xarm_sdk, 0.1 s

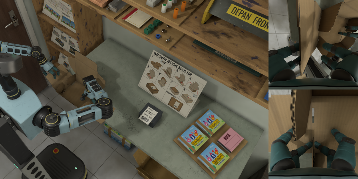R 443 -97 16, -3 0 -100, -1 100 0, 91, tips 21 -53 131, 19 55 132, -19 7 126, -19 -7 125. L 400 197 86, 5 -51 -86, 9 -86 51, 40, tips 19 28 112, 19 -28 112, -19 -28 112, -19 28 112. Base. Camera -183 -880 1541, 48 33 -82, 61 -79 4
right.set_servo_cartesian([443.3, -97.3, 15.7, 179.8, -2.0, -179.4])
right.set_gripper_position(693)
right.move_thumb(20.6, -52.7, 131.0)
right.move_index(18.6, 54.5, 131.9)
right.move_middle(-18.6, 6.7, 125.6)
right.move_ring(-18.6, -7.2, 125.1)
left.set_servo_cartesian([399.9, 197.4, 85.8, 149.5, 0.1, 6.1])
left.set_gripper_position(302)
left.move_thumb(18.6, 28.1, 112.3)
left.move_index(18.6, -27.8, 112.3)
left.move_middle(-18.6, -27.8, 112.0)
left.move_ring(-18.6, 27.8, 112.3)
base.move(0.0, 0.0, 0.0)

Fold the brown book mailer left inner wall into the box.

right.set_servo_cartesian([442.7, -98.1, 9.8, 180.0, -1.9, -179.0])
right.set_gripper_position(578)
right.move_thumb(20.8, -48.7, 132.2)
right.move_index(18.6, 45.1, 133.8)
right.move_middle(-18.6, -5.3, 119.3)
right.move_ring(-18.6, 5.0, 118.6)
left.set_servo_cartesian([403.5, 185.8, 94.8, 152.6, -0.1, 4.1])
left.set_gripper_position(397)
left.move_thumb(18.6, 37.1, 119.3)
left.move_index(18.6, -36.8, 119.3)
left.move_middle(-18.6, -36.8, 120.0)
left.move_ring(-18.6, 36.8, 119.3)
base.move(0.0, -0.2, 0.0)
